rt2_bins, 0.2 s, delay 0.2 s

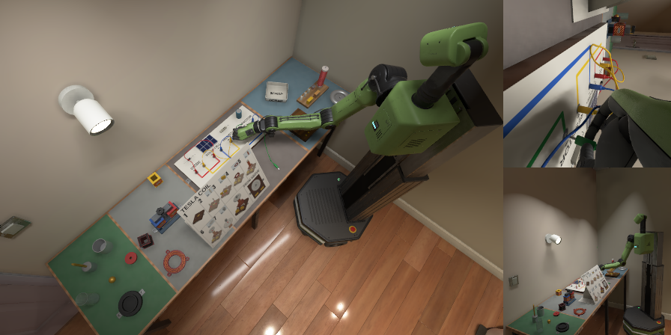R 647 -308 53, 55 -65 -53, 76 65 0, 0, tips 18 35 106, 18 56 109, 7 45 62, -10 43 56. Base. Camera 655 489 1238, -6 -43 -90, -99 10 1

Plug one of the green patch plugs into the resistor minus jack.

0 127 128 126 128 128 128 254 128 128 128 128 128 128 128 128 128 128 128 128 128 128 128
